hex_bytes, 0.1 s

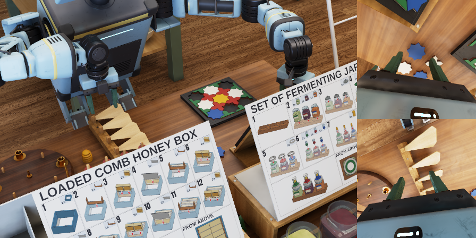R -295 1002 1365, -1 100 0, 93 1 38, 64. L 317 1075 1438, 1 100 1, -78 0 63, 69. Base. Camera 1132, -4 62 79, 100 6 0

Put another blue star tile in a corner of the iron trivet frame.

8008008008008008006A78047FA88E7FE7FF7F25E9800800800
